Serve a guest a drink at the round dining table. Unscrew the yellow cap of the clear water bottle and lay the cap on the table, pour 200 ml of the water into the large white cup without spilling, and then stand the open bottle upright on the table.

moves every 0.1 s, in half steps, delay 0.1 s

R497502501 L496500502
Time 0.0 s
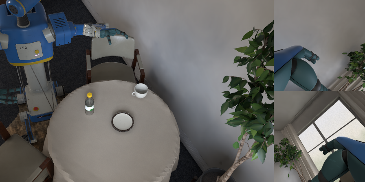C551 R380809469598497520517457411096t515488623i521606624m504606625e296883528 L509784569554494416417511445096t515512623i521394624m504394625e480841658

R497496501 L496496502
R496486502e501482498 L497486501e501480498
R496470502e501466498 L497470501e501464498
R496456502e501454498 L496456502e501452498
R496446502e502448492 L496446502e506446494
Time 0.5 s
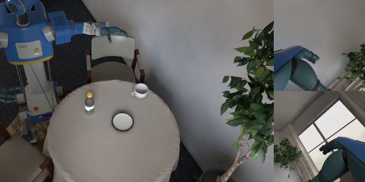C551 R380804469598497520517457411096t515488623i521606624m504606625e296880528 L509780569554494416417510445096t515512623i521394624m504394625e480838658

R497448501e501448491 L496446502e506446494
R499454502e500452496 L497452501e504450498
R499458502e501454498 L497456501e501452498
R496454502e501452498 L497454501e501450498
R496454502e501452498 L498454503e501450498
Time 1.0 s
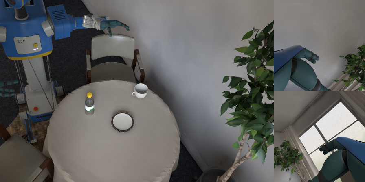C551 R380790469598497520517457411096t515488623i521606624m504606625e296865527 L509765569554494416417510445096t515512623i521394624m504394625e481823658

R496456502e501454498 L496456502e501452498
R497458501e501454498 L496458502e501452498
R497462501e500456500 L497462501e500454500
R497472501e500462504 L497472501e497462505
L496486502
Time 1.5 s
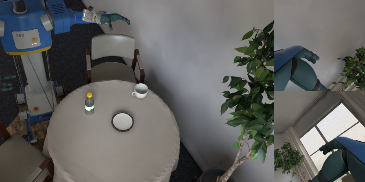C551 R380779469598497520517457411096t515488623i521606624m504606625e296854527 L509755569554494416417510445096t515512623i521394624m504394625e480812658

hold
hold
hold
hold
hold
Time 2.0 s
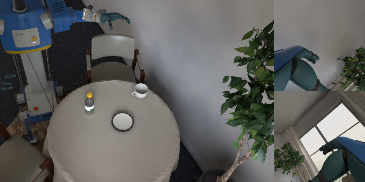C551 R380779469598497520517457411096t515488623i521606624m504606625e296854528 L509755569554494416417510445096t515512623i521394624m504394625e480812658

B501500503
B505499511
B511497524
B517496538
B523495550
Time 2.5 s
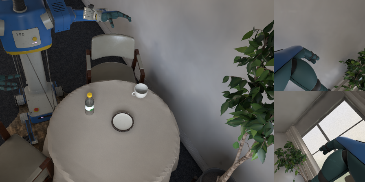C551 R390779468596497526522457413096t515488623i521606624m504606625e302854520 L512755576560494420421510440096t515512623i521394624m504394625e478812662

B527494560
B530494568
B533494574
B534494576
B534494575
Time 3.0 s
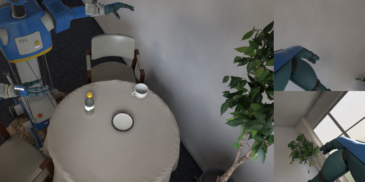C551 R428779465587497550544457421096t515488623i521606624m504606625e333853494 L519754601578494438438511422096t515512623i521394624m504394625e465812676

B533495572
B531495566
B526494559
B521495547
B514496535
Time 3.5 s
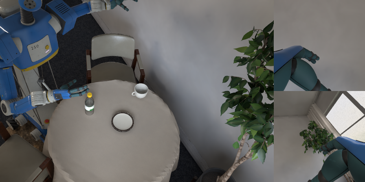C551 R467779472573497568561457433096t515488623i521606624m504606625e365854478 L525755625590495457458510410096t515512623i521394624m504394625e453812686

B509497523
L495500501
hold
hold
hold
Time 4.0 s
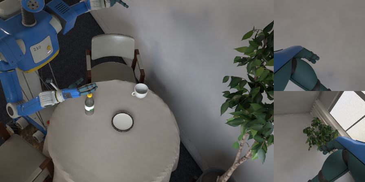C551 R472779475570497571563457436096t515488623i521606624m504606625e370854476 L524755630592494461462510408096t515512623i521394624m504394625e450812687

hold
R498504499t500501500i500499500m500499500 L500504496
R503506514495498501500t500505501i500497501m500498500 L508516486505504503500
R511510532488494504500t500516504i500490503m500494501 L520532475508510507500
R519514546482490508500t500501501i500499501m500498500 L532552461512516512500
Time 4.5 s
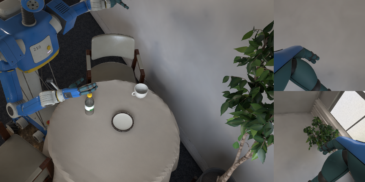C551 R474780478569501572565456438095t515493624i521602625m504604625e371853476 L526758627591498458459512410096t515512623i521394624m504394625e450812687

R523520555478488510500t500499500i500499500m500498500 L540566452515520514500e496494502
R522524560475488511500 L540576445515522514500e494490506
R520528561473488510500t500499499i500500499m500498499 L535580442515522514500e501490503
R518528560473488510500t500511502i500498500m500497500 L529582440515524514500e502492501
R516530559473486510500t500502500i500503499 L523584437516524512500e508490498
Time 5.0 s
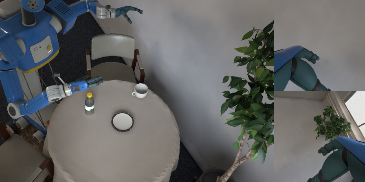C551 R480787493560523577575451456088t515495625i521596627m504601625e374849473 L536778613581514443441517421096t515512623i521394624m504394625e450810688

R515532558473486510500i500504498 L519586437514524511500e508492498
R512536554473488510500t500497499m500498500 L514586438513524513500e512492496
R509534552473488507500 L508584440512524512500e512492496
R505536550473486507500t500502500m500497500 L502586438512526512500e515490495
R503538546473486510500 L495588439510526511500e514498492
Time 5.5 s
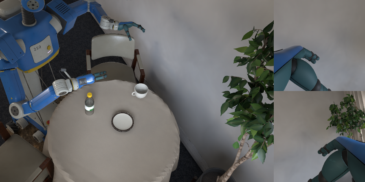C551 R483797507549546575583449477086t515496625i521595627m504598625e378845470 L540800596565529430424519438096t515512623i521394624m504394625e453809687

R502540543473488510500t500507501i500504499m500497500 L491588437510526511500e518502490
R501540540473488507500t501526501i500490502m500491500 L486588438510526511500e519504488
R500540539473488507500t500501499i500498498m500498500 L480588439511526509500e517512487
R497540536473488507500t500507500i500499500m500496500 L475586441509526508500e515518486
R494542534473486507500t500489498i500511497m500501500 L470586440507528509500e514522485
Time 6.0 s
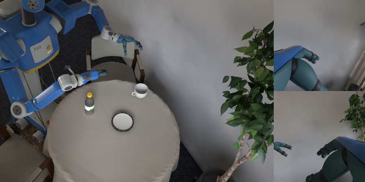C551 R484808517537566565588452499069t515507625i521591627m504592625e382840468 L535823580545541420411517459096t515512623i521394624m504394625e457812683

R494544529473486507500t500494499i500504498 L465584442507528509500e511526486
R494544526472486509500t500495499i500502498m500499500 L459584443507528509500e510528483
R492544525472488509500i500498499m500499500 L454582445505528508500e507530484
R489544522474488508500t500501500i500496500m500498500 L450578447505526508500e506532482
R487544518474488508500i500494500 L445578448505526508500e505530484
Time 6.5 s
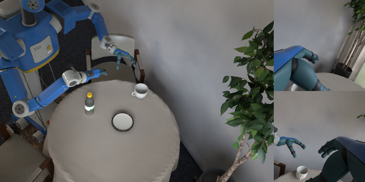C551 R482820524524583551590461520075t515502624i521594625m504591625e385836466 L524845565521547414402512482096t515512623i521394624m504394625e459821679

R487544513473486507500t500511501i500493501m500496500 L439576450503528507500e503528483
R487544511473486507500t500502500i500497500m500498500 L435574452503528507500
R487544511473486507500t500514500i500492501m500495500 L432572455503528507500
R486544508473488507500t500498500i500499500m500499500 L428570457500528507500
R484544504473488507500t501512499i500493500m500494499 L425568458500528507500
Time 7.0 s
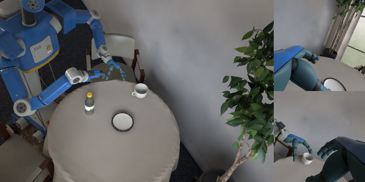C551 R479831526513594531589475538058t515512625i521585626m504586625e388832465 L507864553497549413400506506096t515512623i521394624m504394625e458830674

R484542500474486508500t500495500i500501500m500499500 L420564462499528506500
R483542497473486510500t500497499i500500499m500499500 L418560465499528506500
R482542494473488510500 L421556469499526506500
R482540491474488508500t500499500i500502500 L428546473500524504500
R483536490477488507500t500507500i500498500m500497500 L441536481498518503500
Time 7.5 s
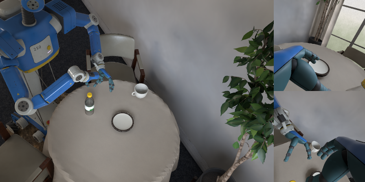C551 R475842524503599510585492552061t515509624i521585625m504585625e390828464 L487878545475548416404501529096t515512623i521394624m504394625e456838670

R485530491480490507500t500501500m500499500 L453526488499514502500
R490516494488494504500 L473516495
R495506497495498501500 L489506498
hold
hold
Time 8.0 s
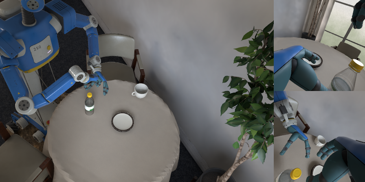C551 R474846523500600500583500556058t515511624i521583625m504583625e391826463 L481882543469547417406501535096t515512623i521394624m504394625e455840669

hold
hold
hold
R495502501 L496502500
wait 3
R496510500t500505500i500495500m500495500 L488516486488500504500t500489501i500511501m500512500
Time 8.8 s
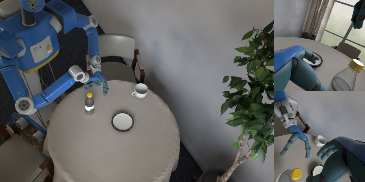C551 R473846523500600500583500556058t515510624i521583625m504583625e391826463 L480882543469547417406500535096t515512623i521394624m504394625e455840669

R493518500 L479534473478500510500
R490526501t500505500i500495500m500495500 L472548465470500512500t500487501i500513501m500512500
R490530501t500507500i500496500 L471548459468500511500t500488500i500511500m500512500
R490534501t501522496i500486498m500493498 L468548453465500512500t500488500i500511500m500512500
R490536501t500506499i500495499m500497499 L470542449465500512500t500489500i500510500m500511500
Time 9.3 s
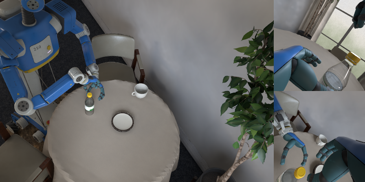C551 R472852523500600500583500556040t515521624i521574625m504577625e388829464 L474891534465522409407500536066t515494625i521413626m504413625e437859658

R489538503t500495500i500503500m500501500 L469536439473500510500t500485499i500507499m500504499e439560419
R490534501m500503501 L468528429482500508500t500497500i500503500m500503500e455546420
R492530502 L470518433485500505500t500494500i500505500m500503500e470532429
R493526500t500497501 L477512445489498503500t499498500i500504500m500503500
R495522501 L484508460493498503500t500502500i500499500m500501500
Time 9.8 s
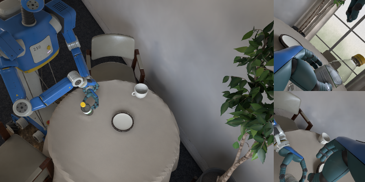C551 R470860524500600500583500556045t515517624i521577625m504577625e385833464 L467897520464503407407500536049t515485624i521421625m504419625e426869642

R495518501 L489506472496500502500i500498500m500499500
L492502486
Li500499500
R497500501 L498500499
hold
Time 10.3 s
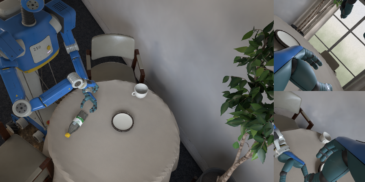C551 R470862524500600500583500556046t515516625i521577625m504577625e384834465 L466897515465500406406500535053t515487624i521419625m504419625e424871636

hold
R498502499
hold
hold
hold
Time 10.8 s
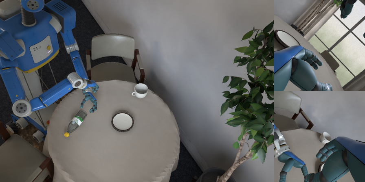C551 R470863524500600500583500556046t515516625i521577625m504577625e384834465 L466897515465501406406500535053t515487624i521419625m504419625e424871636

hold
R497480489 L491498495513500494500t500506500i500494500m500494500
R498458476 L486494489529502487500t500518500i500482500m500482500
R501434463 L483492485537502485500t500524498i500479499m500476500
R502424454 L483492485537502485500t500519498i500484499m500481500
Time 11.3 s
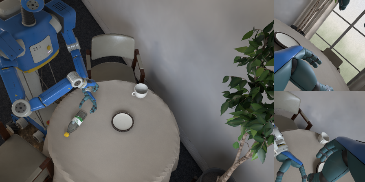C551 R470855520500600500583500556046t515516625i521577625m504577625e385830462 L464897513465518408407501536083t515502625i521404626m504404626e430869640

R503412448 L483492485537502485500i500490498
R501410447 L483494485537502485500
R501416452 L483494485538502483500
R501426456 L481494484538502483500t500501500
R499444467 L482496483537502485500e575474468
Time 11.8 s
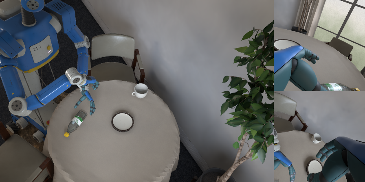C551 R471833508500600500583500556046t515516625i521577625m504577625e386818457 L460896509468551420407502538096t515512623i521394624m504394625e447864639

R498458476 L484498484537502485500
R498478487 L484500484538502483500
L482500483538504483500
L482502480537504485500
L483504478537502485500
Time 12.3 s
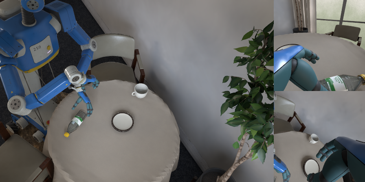C551 R471827504500600500583500556046t515516625i521577625m504577625e386815456 L457896506475575439408502540096t515512623i521394624m504394625e458860630

L483508478537502485500e522492420
L483508478537502485500e519490418
L483512478538502483500
L482512475538502483500
L484514476537502485500
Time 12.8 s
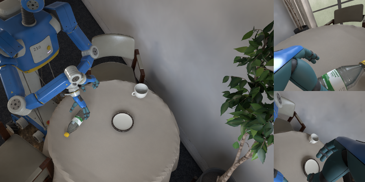C551 R471827504500600500583500556046t515516625i521577625m504577625e386815456 L453899501488595471409502542096t515512623i521394624m504394625e462858606

L484514476537502485500
L484514476537500485500
L484512476534500485500
L488510486522502490500e493484445
hold
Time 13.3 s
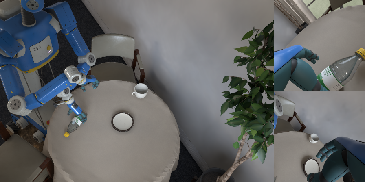C551 R471827504500600500583500556046t515516625i521577625m504577625e386815456 L450902497499600498410500543096t515512623i521394624m504394625e458856589

hold
hold
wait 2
L500502500
hold
hold
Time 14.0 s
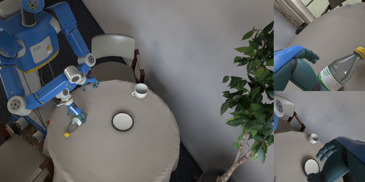C551 R471827504500600500583500556046t515516625i521577625m504577625e386815456 L450903497500600500410500544096t515512623i521394624m504394625e458855587

L499502502
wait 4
L499518502t500494502i500505502m500503500
L498538499t500492502i500508502m500505500
L497552498t500493501
L497552498i500504500m500505500
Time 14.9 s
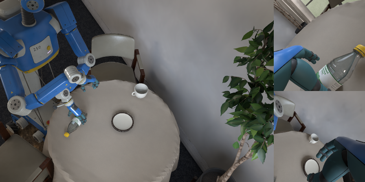C551 R471827504500600500583500556046t515516625i521577625m504577625e386815456 L450908497500600500410500544093t515507625i521400626m504397625e456856587

L498546499t500495501i500502500m500502500
L498536499t500481502i500512501m500507500
L497528501t500501500i500499500m500501500
L497520501
L498512499i500493499
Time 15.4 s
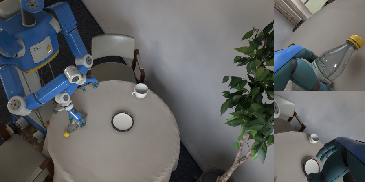C551 R471827504500600500583500556046t515516625i521577625m504577625e386815456 L450918497500600500410500544077t515497626i521406626m504403625e454858587

hold
hold
Lt500496500i500504500m500505500
hold
Li500504500m500505500
Lt500497500i500504500m500505500
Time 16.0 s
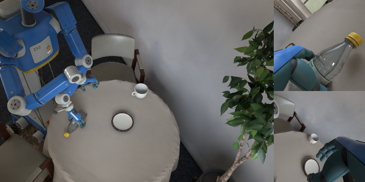C551 R471827504500600500583500556046t515516625i521577625m504577625e386815456 L450918496500600500410500544080t515501625i521405626m504406625e453858587

Lt500497500i500504500m500505500
Lt500497500i500504500m500505500
Lt500497500i500504500m500505500
Lt500497500i500504500m500505500
Lt500497500i500504500m500505500
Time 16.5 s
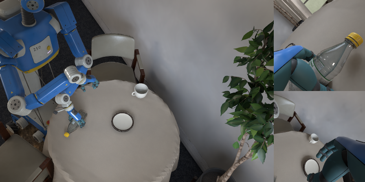C551 R471827504500600500583500556046t515516625i521577625m504577625e386815456 L450918496500600500410500544071t515497625i521411626m504412625e453858587

Lt500497500i500504500m500505500
Lt500497500i500504500m500505500
Lt500497500i500504500m500505500
Lt500497500i500504500m500505500
Lt500497500i500505500m500505500
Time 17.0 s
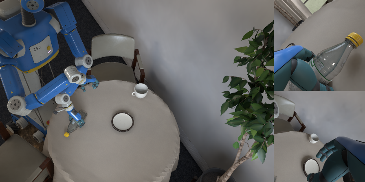C551 R471827504500600500583500556046t515516625i521577625m504577625e386815456 L450918496500600500410500544059t515493625i521417626m504420625e453858587

Lt500496500i500505500m500505500
Li500505500m499500500
Lt500496500i500505500m500499500
Lt500496500i500506500
Lt500499500i500501500m500501500
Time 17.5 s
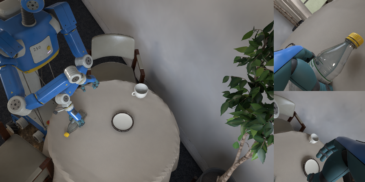C551 R471827504500600500583500556046t515516625i521577625m504577625e386815456 L450918496500600500410500544051t515489625i521423626m504422626e453858587

Lt501478497i500514497m500509498
Lt504456487i499528491m500517495
Lt506443475i499538485m501521493
Lt506448477
Lt506450475i499539483m501522492
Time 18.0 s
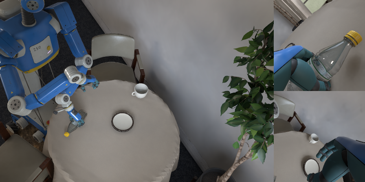C551 R471828504500600500583500556046t515516625i521577625m504577625e386815456 L450919496500600500410500544034t516478623i520429624m504428625e453858587

L499498502t505452476m500522492
Li499538484
hold
hold
hold
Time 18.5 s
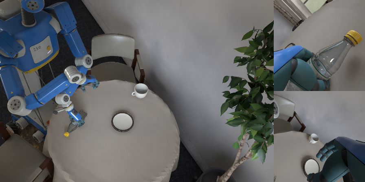C551 R471827504500600500583500556046t515516625i521577625m504577625e386815456 L450919496500600500410500544032t516477623i522430625m504429625e453858587

hold
L497496501
hold
hold
hold
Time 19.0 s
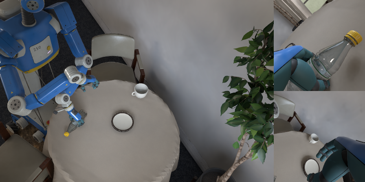C551 R471827504500600500583500556046t515516625i521577625m504577625e386815456 L450918496500600500410500544032t515477623i522430625m504430625e453858587

L501480503491498504500e515496514
L502464504480498509500e524498533
L505458508474498512500e525502548
L504460512470498515500e520504556
L508460514468498514500e519504562
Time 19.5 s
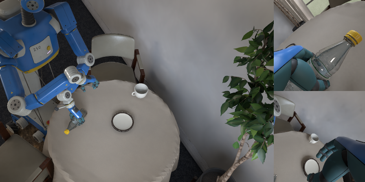C551 R471828504500600500583500556046t515516625i521577625m504577625e386815456 L450912497493599486410500543032t515477623i522430625m504429625e458859596

L510462515468498514500e517504561
L510464518468498514500e515504565
L510466518468498514500e510502564
L513470522468498514500e506500564
L513472522468498514500e503500565
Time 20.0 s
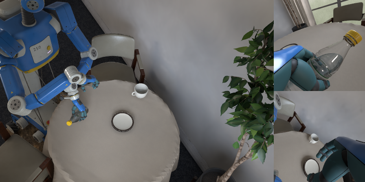C551 R471827504500600500583500556046t515516625i521577625m504577625e386815456 L453902499481589459409500541032t515477623i522430625m504429625e461860613

L514474523470498512500e499500564
L513476522470498512500e495500562
L514480523470498512500e492500560
L514484523468498514500e486500559
L513486524468498514500e479502555
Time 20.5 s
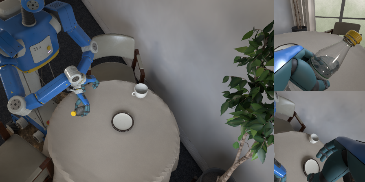C551 R471828504500600500583500556046t515516625i521577625m504577625e386815456 L457895504472572436408500540032t515477623i522430625m504429625e458860629

L513490524470498512500e472504551
L514492523468498511500e464508544
L514496520468496511500e457512537
L511498521470498512500e449516530
L510502518470498512500e440520522
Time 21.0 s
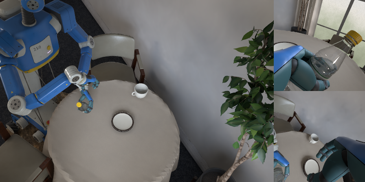C551 R471828504500600500583500556046t515516625i521577625m504577625e386815456 L461892509467547418407500538032t515477623i522430625m504429625e448863641

L509504517468498511500t508452476m501521491e435524512
L506506513467498513500
L504508512470498512500
L504512509470498512500
L501514505468498511500
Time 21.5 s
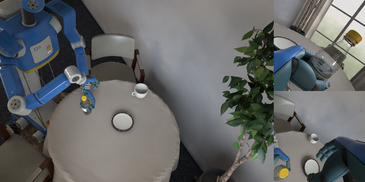C551 R471827504500600500583500556046t515516625i521577625m504577625e386815456 L463893512464518409407500537032t515477623i522430625m505429625e430869641

L501514503469498509500
L499510502480498507500
hold
hold
hold
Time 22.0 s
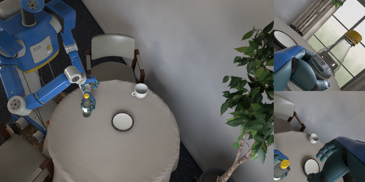C551 R471828504500600500583500556046t515516625i521577625m504577625e386815456 L464894513465500406406500535032t515477623i522430625m505430625e423871636

hold
hold
hold
L496502500
hold
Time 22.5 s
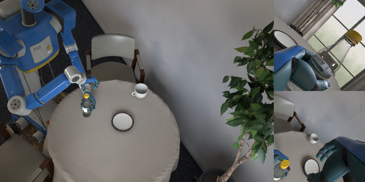C551 R471828504500600500583500556046t515516625i521577625m504577625e386815456 L464894513465500406406500535032t515477623i522430625m505429625e423871636

hold
hold
L498510499504500498500
L498520499507500497500
L497522501
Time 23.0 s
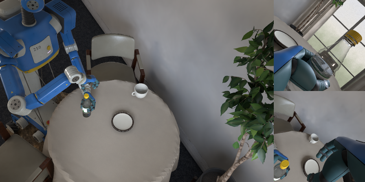C551 R471827504500600500583500556046t515516625i521577625m504577625e386815456 L464896513465501407406500535032t515477623i522430625m505429625e423872635

L497516501504500498500t506462484i498529489m499517493
L498510499503500499500t502486497i499510498m500506498
Lt500501500i501499500m500499500
L497504501t499502500i502497500m501496500
Lt499503500i501496500m501495500
